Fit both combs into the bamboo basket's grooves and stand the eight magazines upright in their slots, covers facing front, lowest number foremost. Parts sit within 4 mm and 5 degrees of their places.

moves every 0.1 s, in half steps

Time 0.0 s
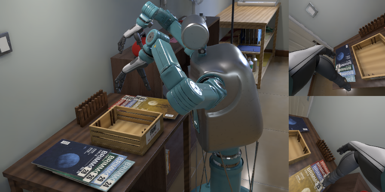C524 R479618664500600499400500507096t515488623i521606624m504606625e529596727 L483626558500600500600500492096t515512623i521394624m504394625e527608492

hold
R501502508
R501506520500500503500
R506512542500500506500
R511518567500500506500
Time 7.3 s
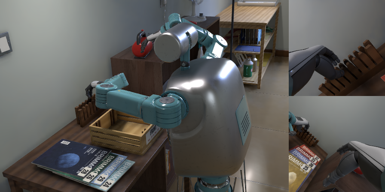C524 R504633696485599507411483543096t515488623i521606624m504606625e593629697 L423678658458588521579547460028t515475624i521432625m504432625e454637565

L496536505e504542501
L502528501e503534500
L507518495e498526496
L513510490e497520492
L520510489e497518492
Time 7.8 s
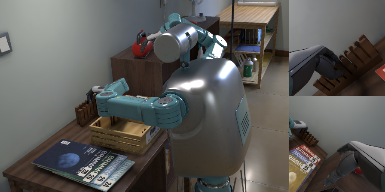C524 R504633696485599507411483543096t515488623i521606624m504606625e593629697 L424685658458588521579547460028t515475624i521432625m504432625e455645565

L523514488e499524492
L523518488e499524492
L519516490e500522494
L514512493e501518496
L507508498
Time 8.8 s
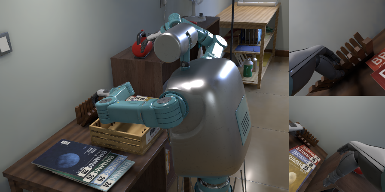C524 R504633696485599507411483543096t515488623i521606624m504606625e593629697 L430689655458588521579547460029t515476625i521432625m504432625e455651563

Lm500505500
Li500504500m500505500
Li500504500m500505500
Li500504500m500505500
Li500504500m500505500
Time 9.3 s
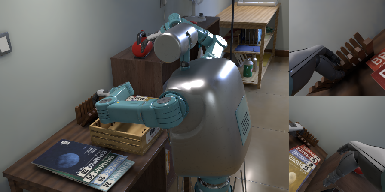C524 R504633696485599507411483543096t515488623i521606624m504606625e593629697 L430689655458588521579547460023t515477624i521438625m504440625e455651563

Li500504500m500505500
Li500504500m500505500
Li500504500m500506500
Li500504500m500505500
Li500505500
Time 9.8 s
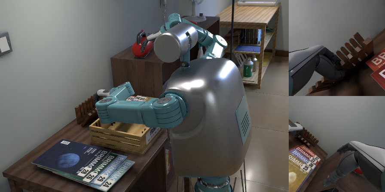C524 R504633696485599507411483543096t515488623i521606624m504606625e593629697 L430689655458588521579547460016t515477624i521444625m504448626e455651563

Li500505500
Lt500497500
Lt501489498i500504498m500503498
Lt502480495i499508495m500506496
Lt502475492i499511493m500509495
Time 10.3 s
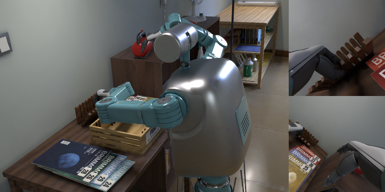C524 R504633696485599507411483543096t515488623i521606624m504606625e593629697 L430689655458588521579547460010t515474624i521449624m504449625e455651563

Lt502477493i499511494
Lt502477493i499512495m501510495
hold
hold
L498494499
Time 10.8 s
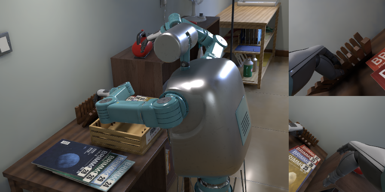C524 R504633696485599507411483543096t515488623i521606624m504606625e593629697 L430689655458588521578547460008t515473624i520449624m502450625e455651563

L498488499
L500470500
L503450500
L501426498t500478493i500513494
L502412494498504499500e487452494
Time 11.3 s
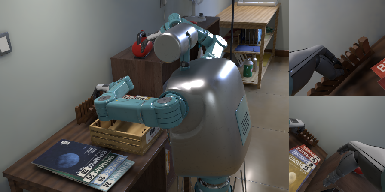C524 R504633696485599507411483543096t515488623i521606624m504606625e593629697 L430679655458588521579547460008t516473624i520449624m502450625e453646562

L506406484498512496500e476446476
L512412468497520495500e467452456
L520426449494532492500e458462432
L528442434491542489500e455472411
L531462421488552490500e457482394
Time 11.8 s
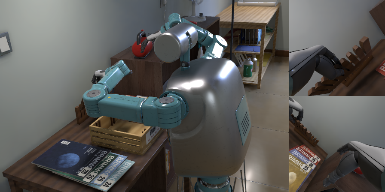C524 R504633696484599507411483543096t515488623i521606624m504606625e593629697 L435658645469591526570540441008t516473624i521449624m502450625e444635548

L537476411486558488500e463488384
L541488406484560488500
L541494406482562490500t499478493m503510495
L541498406481562491500
L544498406481560491500
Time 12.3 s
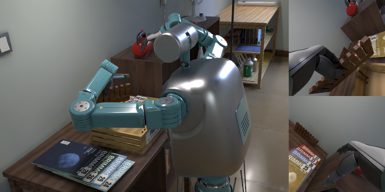C524 R504633696484599507411483543096t515488623i521606624m504606625e593629697 L446655620490597523529524408008t515473624i521449624m506449626e438633519

L544500406481560494500
L544504409481562497500
L543510410480560499500
L541516416480558499500
L534520429483550501500
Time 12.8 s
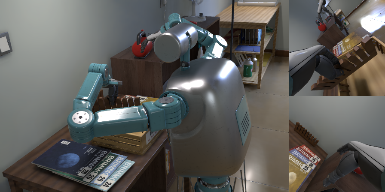C524 R504633696484599507411483543096t515488623i521606624m504606625e593629697 L458656595500600508476508403008t515473624i521450624m507449626e440635502

L527520444486540501500
L519516463489526501500t501478493i499511495
L511512478493516499500
L506506490497508500500
hold
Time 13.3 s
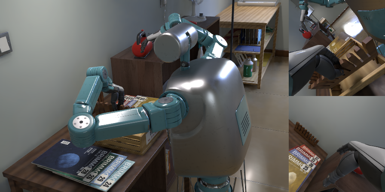C524 R504633696485599507411483543096t515488623i521606624m504606625e593629697 L463660586500600500455500411008t515473624i522450624m508449626e441637499

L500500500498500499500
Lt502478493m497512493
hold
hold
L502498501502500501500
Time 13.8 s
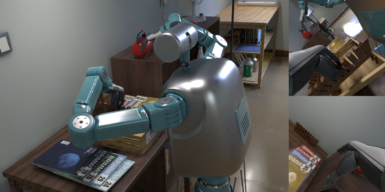C524 R504633696485599508411483543096t515488623i521606624m504606625e593629697 L463660586500600500455500411008t515473624i523449625m502451625e440637499

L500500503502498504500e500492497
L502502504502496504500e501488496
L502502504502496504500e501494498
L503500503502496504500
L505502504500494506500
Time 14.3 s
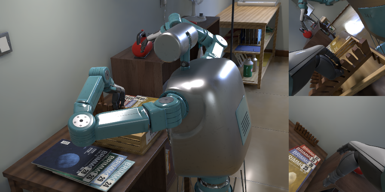C524 R504633696485599508411483543096t515488623i521606624m504606625e593628697 L463660586497600501457500410005t515472624i522453623m502450625e441635499

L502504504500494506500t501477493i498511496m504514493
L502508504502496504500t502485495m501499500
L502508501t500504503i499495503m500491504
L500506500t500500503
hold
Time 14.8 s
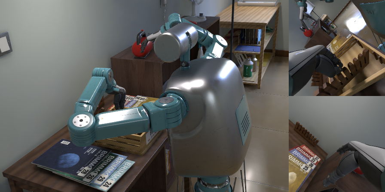C524 R504633696485599507411483543096t515488623i521606624m504606625e593628697 L464662587494600502460499408000t515464623i523452625m504451624e441635499

Lt500496501m500498501
Lt500498500i499497500m500496500
L500498500t500504500i500487501m500490500
L500496500502498501500t500511500i501486501m500486500
L504496498502496507500t500516500i500482500m500485500
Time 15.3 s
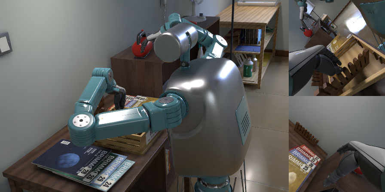C524 R504633696485599507411483543096t515488623i521606624m504606625e593628697 L464662587493600502461500408009t515465625i521441626m504441625e441635499

L505496497504494511500m500487500
L508498497504490514500
L510500495507488517500
L511502494507488519500
L511504494507486519500
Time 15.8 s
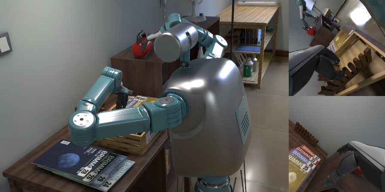C524 R504633696485599507411483543096t515488623i521606624m504606625e593628697 L465661586479598506469499405033t515477624i521429626m504428625e441633497

L510504495507486519500
L508504497506488518500
L507502498502492513500
hold
L500500500
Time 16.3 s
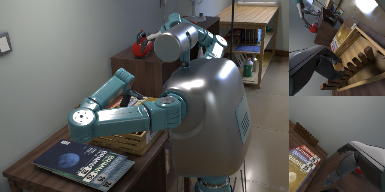C524 R504633696485599507411483543096t515488623i521606624m504606625e593628697 L467662585466594507478499402034t515478624i521429626m504428625e441631498

hold
hold
L497508500
L493518502
L490530502
L489538501
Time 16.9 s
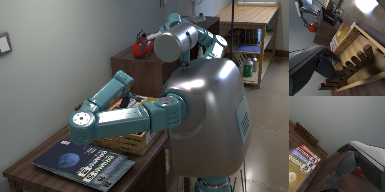C524 R504633696485599507411483543096t515488623i521606624m504606625e593628697 L465666586466594507478499402034t515478624i521429626m504428625e441634497

L489540501
L489536501502500501500
L489526501
L493516502
hold
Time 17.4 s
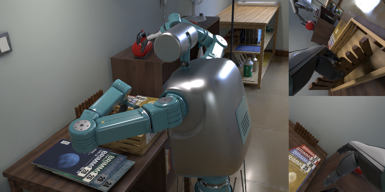C524 R504633696485599507411483543096t515488623i521606624m504606625e593628697 L463674586466594507478500402034t515478624i521429626m504428625e442639495

L500502500
hold
hold
Lt500496500i500504500m500502501
Lt500494500i500506500m500504501
Li500506500m500505500
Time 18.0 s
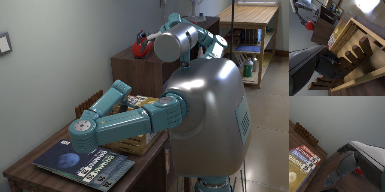C524 R504633696485599507411483543096t515488623i521606624m504606625e593628697 L463674586466594507478500402027t515474624i521433626m504431626e442639495

Lt500495500i500506500m500506500
Lt500495500i500506500m500506500
Li500506500m500505500
Lt500496500i500506500m500506500
Lt500495500i500506500m500506500
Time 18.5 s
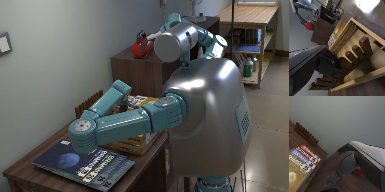C524 R504633696485599507411483543096t515488623i521606624m504606625e593628697 L463674586466594507478500402013t515468625i521441626m504439626e442639495

Lt500498500m500506500
Lt500500499i500501499m500506499
Lt501493498i500506498m500502499
Lt502483495i499511496m500503498
Lt503475491i499515494m500505497
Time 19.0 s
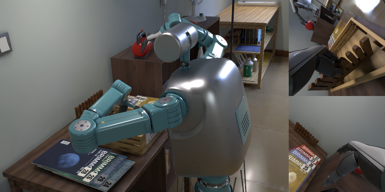C524 R504633696485599507411483543096t515488623i521606624m504606625e593628697 L463674586466594507478500402009t515467625i521443626m504443626e442639495

Lt503474490i499517493m501507496
hold
Lt502476491
hold
hold
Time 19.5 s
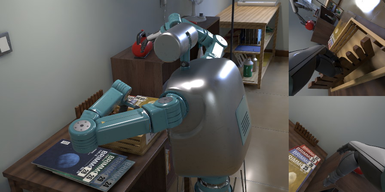C524 R504633696485599507411483543096t515488623i521606624m504606625e593628697 L463674586466594507478500402008t516467624i523444626m505443625e442639495

L500496500
L500490500
L497480500498502496500
L497474500499506492500
L494468500499508486500
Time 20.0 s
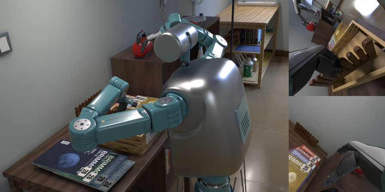C524 R504633696485599507411483543096t515488623i521606624m504606625e593628697 L462670586471595508476500403008t515466624i523444626m505442625e442638494

L493468502497510482500
L493470502494514479500e500484497
L492472501494514479500t504475491m500509496
L492474501494514479500
L493476502493516481500
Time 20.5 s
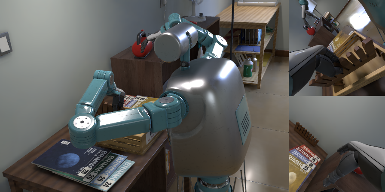C524 R504633696485599508411483543096t515488623i521606624m504606625e593628697 L461662586490599505464501407008t515466625i523444626m505442625e442635494

L495480503493516481500
L496482505493514483500
L502490501495510488500
L508496497497508492500
L511502496
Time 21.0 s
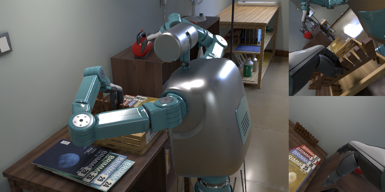C524 R504633696485599508411483543096t515488623i521606624m504606625e593628697 L462659586503600501454502411008t515466625i523444626m505442625e441635499

L510504498498500499500
L507504498
Lt505475490
hold
hold
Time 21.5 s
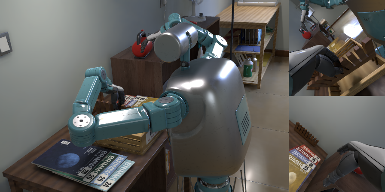C524 R504633696485599507411483543096t515488623i521606624m504606625e593628697 L463660586503600500454502411008t516466625i523444626m505442625e441635498

hold
L500500500500498500500
L500500500500496500500
L500502500499494502500
L500502500500494503500
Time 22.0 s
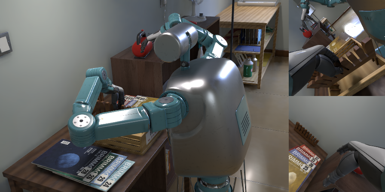C524 R504633696485599507411483543096t515488623i521606624m504606625e593628697 L463661586502600500457501410008t516466625i523444626m505442625e441635498

L500502500502494501500
L500502500500492500500
L500504500499494502500
L501504498500496503500
L501508498
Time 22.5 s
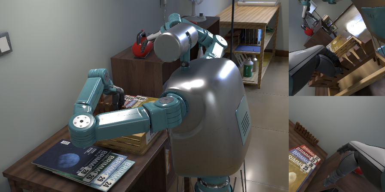C524 R504633696485599507411483543096t515488623i521606624m504606625e593628697 L463662586501600501462501408008t516466625i523444626m505442625e441635497

L500510500500498500500
L500510500
L500510500
L500510500
L500508500t506475490i496517492
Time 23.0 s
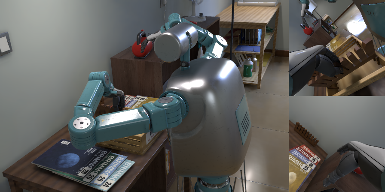C524 R504633696485599507411483543096t515488623i521606624m504606625e593628697 L463665586501600500462501407008t516466625i523444626m505442625e441637496

L500506500
L500504500
Li501516494
hold
hold
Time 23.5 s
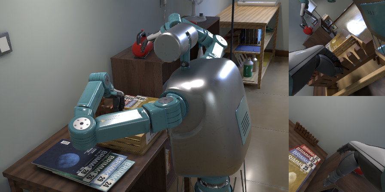C524 R504633696485599507411483543096t515488623i521606624m504606625e593628697 L463666586501600500462501407008t517466625i522444626m505442625e441637496

L500500500
L500506500t503479492i498515494m499507497
L500516500t503481493i497513495
L500528500t502483494i498512495m500506497
L500540500t502484495i498511496e504514493
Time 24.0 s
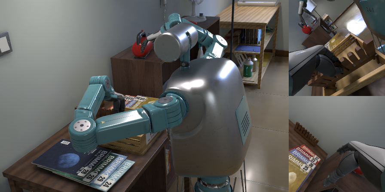C524 R504633696485599507411483543096t515488623i521606624m504606625e593628697 L463670586501600501462501407009t517467625i521444626m504442625e442639496

L498546499t502485495i499510496m501505498e504516493
L498554499i499509497e504522493
L500548500t502486496i499508497e504522495
L500536500m500505498e504516495
L500528500
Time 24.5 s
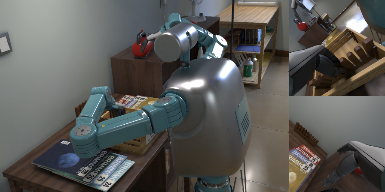C524 R504633696484599508411483543096t515488623i521606624m504606625e593628697 L463682586501600500462501407009t516467625i520444626m505442625e443644494

L500518500i500508497
L500508500t502487496m500504498
hold
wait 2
Rt500505501i500495501m500494500 Lt501493498i500504499m500502499
Rt500511501i500489501m500489500 Lt499500500i500501500m500501500
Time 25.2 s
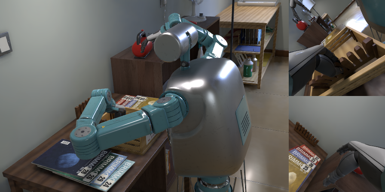C524 R504633696485599507411483543096t515490624i521603625m504603625e593628697 L463684586501600500462501407010t516468625i521443626m505441625e443645494

Rt500511501i500488501m500488500 Lt500501500i500499500m500499500
Rt500513500i500488500m500488500 L501502498t500502500i500498500m500498500
Rt500512500i500489500m500488500 Lt500502500i500498500m500497500
Rt500512500i500489500m500488500 Lt500502500i500497500m500497500
Rt500513500i500489500m500488500 Lt500507500i500490500m500492500
